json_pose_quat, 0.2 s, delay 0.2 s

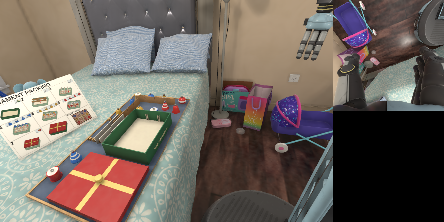R 154 -706 261, 0 0 -100, 0 100 0, 152, tips 0 -92 176, 30 90 178, 0 90 178, -30 90 178. Base. Camera 9 462 570, 64 -55 -54, -70 -70 -12
{"arm": {"position": [0.154, -0.706, 0.261], "rotation": [0.000, 0.000, -1.000, 0.000], "gripper": 0.152, "thumb": [0.000, -0.092, 0.176], "index": [0.030, 0.090, 0.178], "middle": [0.000, 0.090, 0.178], "ring": [-0.030, 0.090, 0.178]}, "base": [0.000, 0.000, 0.000]}

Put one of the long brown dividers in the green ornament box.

{"arm": {"position": [0.191, -0.674, 0.273], "rotation": [0.009, 0.012, -1.000, -0.003], "gripper": 0.140, "thumb": [0.000, -0.082, 0.176], "index": [0.030, 0.079, 0.178], "middle": [0.000, 0.079, 0.178], "ring": [-0.030, 0.079, 0.178]}, "base": [0.000, 0.000, 0.001]}
